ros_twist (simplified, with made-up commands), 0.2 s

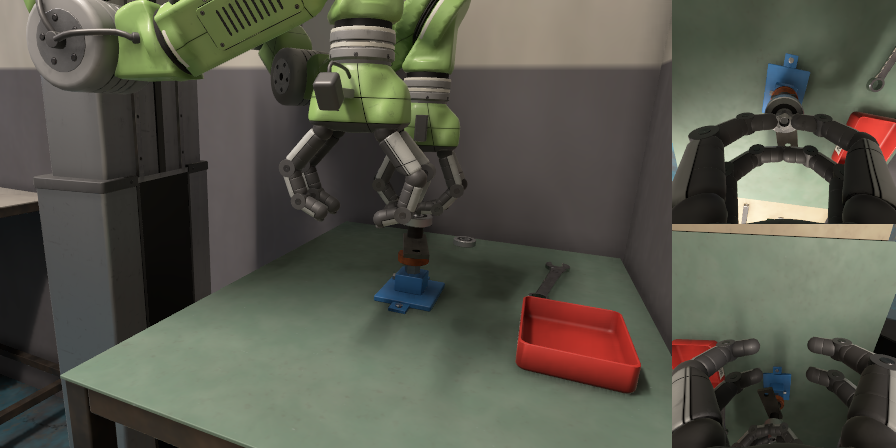R 288 -205 150, 0 0 -100, -99 11 0, 47, tips 18 -31 131, 18 31 130, -18 32 131, -18 -32 131. L 337 -29 121, -1 0 -100, 100 -1 -1, 12, tips 19 14 130, 18 -14 130, -18 -6 126, -18 6 126. Base. Camera 373 -646 260, -22 94 -25, 97 24 3

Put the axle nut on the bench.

right_twist: {linear: {x: 0.000, y: 0.000, z: 0.000}, angular: {x: 0.00, y: 0.00, z: 0.00}}
right_gripper: {position: 0.047}
right_thumb: {thumb_x: 0.000, thumb_y: 0.000, thumb_z: 0.000}
right_index: {index_x: 0.000, index_y: 0.000, index_z: 0.000}
right_middle: {middle_x: 0.000, middle_y: 0.000, middle_z: 0.000}
right_ring: {ring_x: 0.000, ring_y: 0.000, ring_z: 0.000}
left_twist: {linear: {x: 0.035, y: 0.011, z: 0.002}, angular: {x: 0.01, y: 0.00, z: 2.13}}
left_gripper: {position: 0.000}
left_thumb: {thumb_x: 0.001, thumb_y: 0.020, thumb_z: 0.012}
left_index: {index_x: 0.000, index_y: -0.030, index_z: 0.022}
left_middle: {middle_x: 0.000, middle_y: -0.028, middle_z: 0.020}
left_ring: {ring_x: 0.000, ring_y: 0.028, ring_z: 0.019}
cmd_vel: {linear: {x: 0.000, y: 0.000}, angular: {z: 0.00}}
